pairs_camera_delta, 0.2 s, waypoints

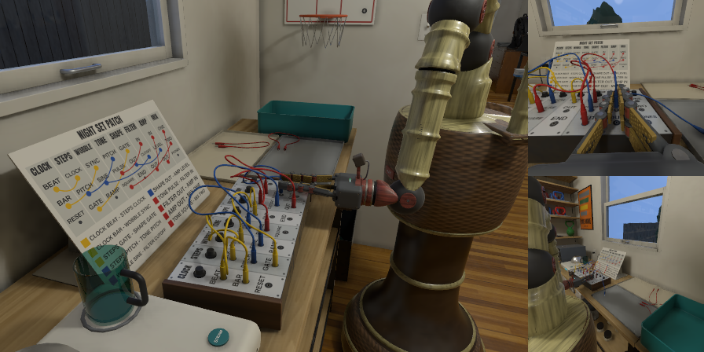R 56 18 874, -97 -11 21, 23 -43 87, 8. Base. Camera 1318, 0 -91 -42

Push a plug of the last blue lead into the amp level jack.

position x=+1 y=+13 z=+6 rotation rx=-1.0 ry=+0.0 rz=-0.4 grip=-8 | base forward=+0 left=+0 turn_left=+0.0
